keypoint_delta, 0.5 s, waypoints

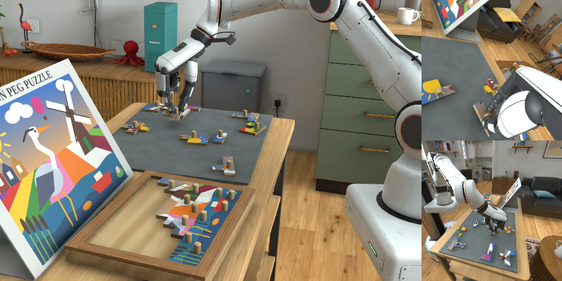R -84 474 1464, -1 100 0, -91 -1 -42, 0, tips 21 52 177, 23 81 179, 9 63 96, -14 58 85, -31 57 77. Base. Camera 1301, 1 37 93, 100 -3 0

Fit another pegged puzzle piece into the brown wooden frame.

R477489331503499490500499509t502506498i500495499m500500500r500500500l501500500
